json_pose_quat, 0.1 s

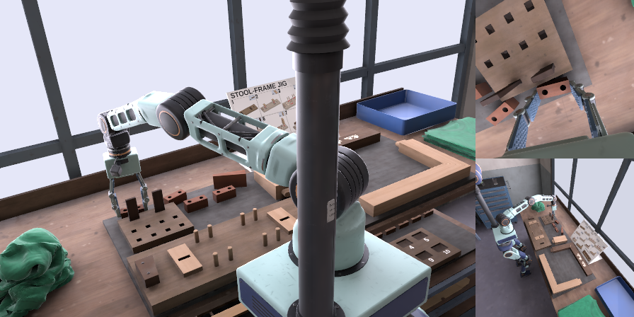R 707 152 44, 0 0 -100, 27 96 0, 69. Base. Camera -449 490 731, 76 -49 -43, -56 -82 -7
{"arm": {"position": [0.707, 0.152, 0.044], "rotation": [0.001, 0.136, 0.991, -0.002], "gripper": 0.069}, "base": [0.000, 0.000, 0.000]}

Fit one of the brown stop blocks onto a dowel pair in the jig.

{"arm": {"position": [0.707, 0.152, 0.050], "gripper": 0.059}}
